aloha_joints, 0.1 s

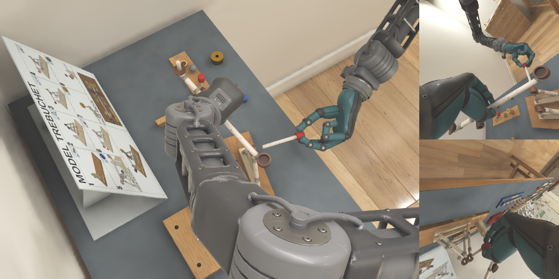R joints 21 58 -79 128 -11 -3 -72, 318 -5 141, 77 63 0, -55 67 -50, 10, tips 16 33 124, 24 60 125, 6 57 125, -10 43 56. L joints 126 35 -147 109 7 27 50, 488 73 269, 34 -26 -90, 39 91 -12, 6, tips 15 -35 124, 23 -56 126, 6 -56 125, -10 -43 56. Torso joints 473. Base. Camera 288 535 1108, 20 -42 -89, -93 -36 -4
[2.204, 0.605, -2.562, 1.908, 0.120, 0.476, 0.864, 0.07, 0.015, -0.035, 0.124, 0.023, -0.056, 0.126, 0.006, -0.056, 0.125, -0.010, -0.043, 0.056, 0.369, 1.016, -1.386, 2.230, -0.190, -0.053, -1.256, 0.10, 0.016, 0.033, 0.124, 0.024, 0.060, 0.125, 0.006, 0.057, 0.125, -0.010, 0.043, 0.056, 0.473, 0.000, 0.000, 0.000]

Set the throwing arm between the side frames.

[2.162, 0.670, -2.563, 1.939, -0.068, 0.605, 0.800, 0.00, 0.016, -0.045, 0.120, 0.022, -0.049, 0.124, 0.006, -0.051, 0.123, -0.010, -0.042, 0.056, 0.367, 1.016, -1.385, 2.228, -0.191, -0.052, -1.256, 0.00, 0.016, 0.043, 0.121, 0.023, 0.055, 0.124, 0.006, 0.053, 0.124, -0.010, 0.043, 0.056, 0.473, 0.000, 0.000, 0.000]
